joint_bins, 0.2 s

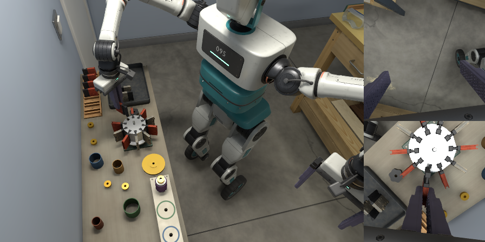R joints 122 28 -123 89 -61 76 121, 502 -165 1018, 0 0 -100, 95 30 0, 8. L joints 35 119 -25 100 116 -99 -3, 275 549 1127, 0 0 -100, 0 -100 0, 128. Torso joints 379. Base. Camera 739 494 1812, -39 -45 -80, -79 62 4

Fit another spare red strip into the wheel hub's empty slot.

129 124 121 130 130 120 144 0 128 128 128 128 128 128 128 255 128 128 128 128
